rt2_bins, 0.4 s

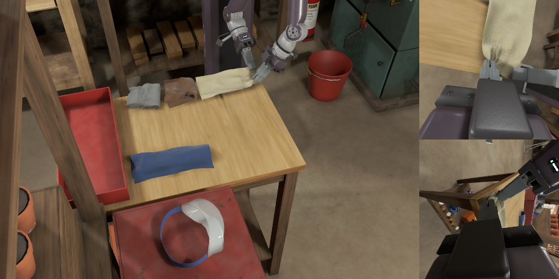R 407 -57 827, 81 11 -57, 57 1 82, 3. L 477 -55 826, -3 -58 -82, -99 -7 8, 2. Base. Camera 1676 -502 1874, -66 14 -74, 24 97 -3

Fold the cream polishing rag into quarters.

0 128 120 140 160 129 102 255 128 123 141 129 143 157 255 128 128 128
